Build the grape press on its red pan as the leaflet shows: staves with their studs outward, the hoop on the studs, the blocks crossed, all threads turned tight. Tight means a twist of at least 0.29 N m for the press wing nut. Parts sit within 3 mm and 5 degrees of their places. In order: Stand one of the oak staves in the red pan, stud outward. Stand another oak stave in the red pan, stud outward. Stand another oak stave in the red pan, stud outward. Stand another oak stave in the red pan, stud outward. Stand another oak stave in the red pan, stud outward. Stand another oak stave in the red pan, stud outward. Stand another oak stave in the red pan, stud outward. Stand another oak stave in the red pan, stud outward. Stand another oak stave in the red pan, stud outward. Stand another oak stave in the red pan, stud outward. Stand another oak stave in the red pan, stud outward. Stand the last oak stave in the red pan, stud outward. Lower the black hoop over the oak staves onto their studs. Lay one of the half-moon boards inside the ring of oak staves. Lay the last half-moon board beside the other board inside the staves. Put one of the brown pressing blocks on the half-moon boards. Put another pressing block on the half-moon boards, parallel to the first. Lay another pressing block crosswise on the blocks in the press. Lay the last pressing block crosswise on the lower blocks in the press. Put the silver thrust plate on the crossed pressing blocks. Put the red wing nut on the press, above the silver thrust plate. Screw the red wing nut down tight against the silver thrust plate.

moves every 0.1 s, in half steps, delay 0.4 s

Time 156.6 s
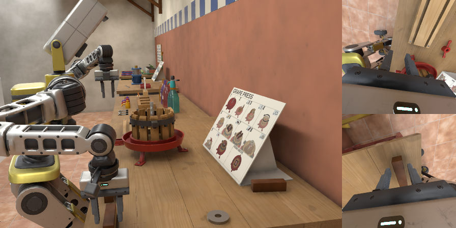C513 R457609417498599510401500487045e387549411 L422561605500600500599500515033e375529654

hold
R500498500e499508502
R502488501
R505472507
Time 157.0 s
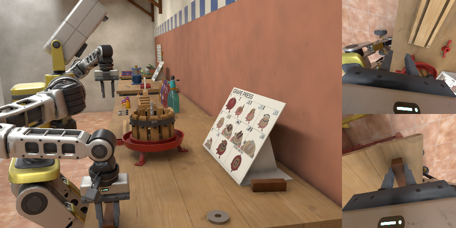C513 R457612417498599511401500487027e387549411 L422561605500600500599500515033e375529654

R516458531
R527448559
R537444583e552494478
R546444598e574500473
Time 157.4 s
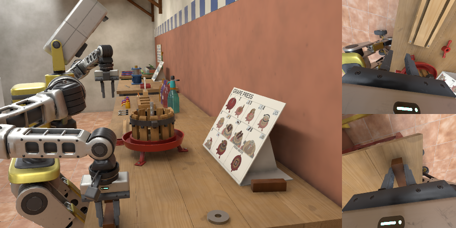C513 R457611417498599510401500487027e387550411 L422561605500600500599500515033e375530654

R549446603e593498473
R548446605e607490477
R544446607e621486486
R541446607
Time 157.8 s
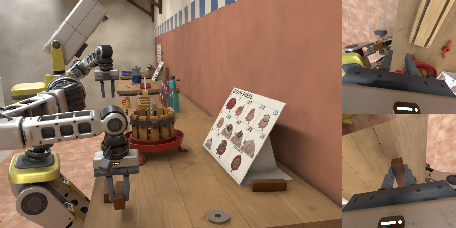C513 R464599431498599510401499487027e393548408 L422561605500600500599500515033e375530654

R537446609
R530444611
R523444613
R517444613
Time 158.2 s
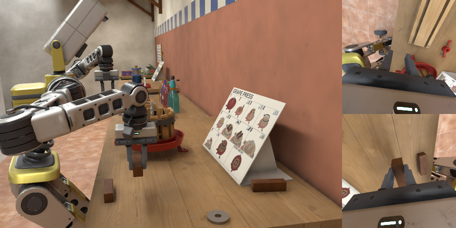C513 R474587454498599510401499486027e416546404 L422561605500600500599500515033e375530654

R512444614
R506444614e611454577
R499444614501500498500
R492444613
